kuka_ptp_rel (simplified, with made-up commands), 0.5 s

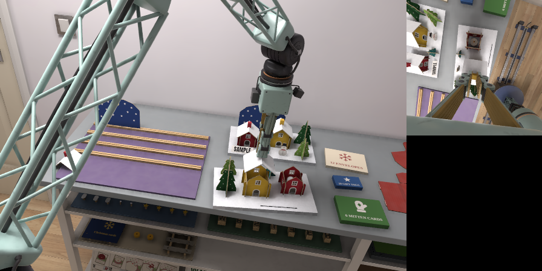R joints 36 34 96 0 50 46, 671 -457 189, -1 1 -100, -99 -14 1, 13. Torso joints 56. Camera -255 -398 857, 81 12 -57, 18 -98 5

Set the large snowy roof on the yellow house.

PTP_REL {A1 0.10, A2 1.56, A3 1.21, A4 0.21, A5 -2.76, A6 -0.13}
GRIP(0.0)
